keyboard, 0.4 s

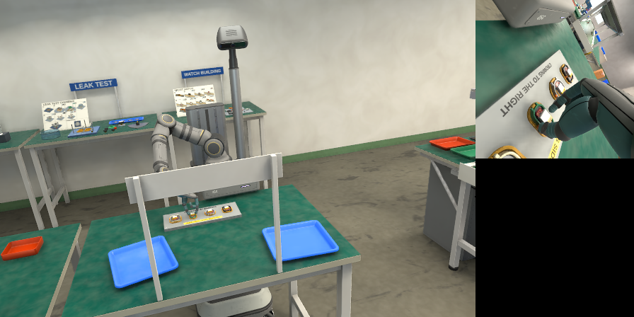R -267 741 1392, 5 98 -19, 97 0 23, 11, tips 13 22 105, 13 56 106, 5 37 58. Base. Camera 777, -3 34 94, 100 9 0

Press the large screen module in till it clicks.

> r7 w1 z4 thumb -1 0 0 index 0 1 0 middle 0 -1 3
